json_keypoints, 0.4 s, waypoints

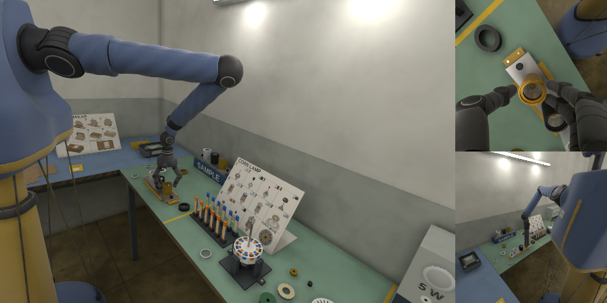R 300 -552 84, 0 -1 -100, 9 100 -1, 54, tips 0 -39 176, 15 38 178, -15 38 178. Base. Camera -833 -720 730, 93 -12 -36, -9 -99 10
{"arm": {"points": [300.3, -550.9, 204.0, 297.0, -588.9, 84.3, 303.5, -515.0, 83.6], "thumb": [0.0, -38.8, 176.2], "index": [15.2, 38.0, 178.1], "middle": [-15.2, 37.9, 178.2]}, "base": [0.0, 0.0, 0.000]}

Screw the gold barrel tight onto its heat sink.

{"arm": {"points": [301.6, -551.0, 203.1, 325.8, -580.1, 83.3, 278.3, -522.9, 82.9], "thumb": [0.0, -39.0, 176.2], "index": [15.2, 38.3, 178.1], "middle": [-15.2, 38.1, 178.2]}}
